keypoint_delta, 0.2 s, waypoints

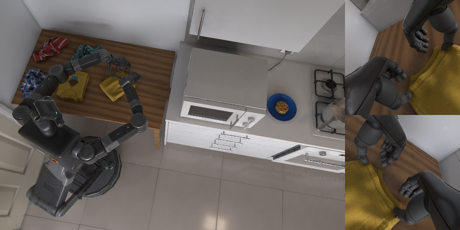R -204 1628 836, -2 100 1, 39 0 92, 32, tips 15 23 124, 21 70 125, 4 70 125, -12 70 121, -28 72 109. L -278 1627 927, 1 100 -2, -96 0 -29, 32, tips 15 -23 124, 21 -70 126, 4 -70 125, -13 -70 122, -28 -72 110. Base. Camera 2441, 5 94 34, 100 -5 0

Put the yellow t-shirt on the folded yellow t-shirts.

R500475500501501503497501495t500500500i500500500m500500500r500500500l500500500 L499476500505500500496500498t500500500i500500500m500501500r500499500l500499500 B500500500
